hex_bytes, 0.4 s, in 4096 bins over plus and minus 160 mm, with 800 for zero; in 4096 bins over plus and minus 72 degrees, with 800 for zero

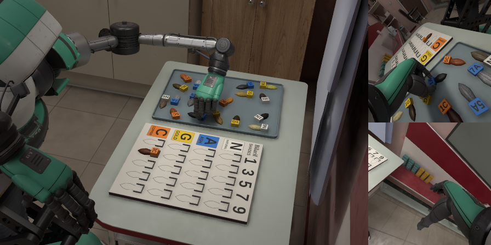R -196 622 549, 0 100 0, 97 0 -26, 96, tips 15 -12 123, 21 106 124, 4 106 125, -13 107 122, -28 104 102. L 78 928 1225, -3 100 -4, 47 4 88, 9, tips 15 -29 124, 15 -62 125, 7 -44 72, -10 -40 64, -21 -39 58. Base. Camera 950, 1 62 79, 100 -2 0

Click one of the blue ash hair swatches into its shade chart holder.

80080080080080080000080080080080080080080080080080080080080080080077873069B7E27FD7E3FFF8077D97F180681E7F08017FE7DD8017FF7DD7F97FF7E0800800800
